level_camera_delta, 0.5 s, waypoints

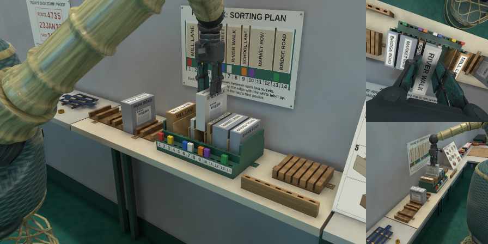R 77 347 1067, 0 100 0, -77 0 63, 35. Base. Camera 585, -1 40 92, 100 3 0

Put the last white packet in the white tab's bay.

R500526500500500500496 B500500500
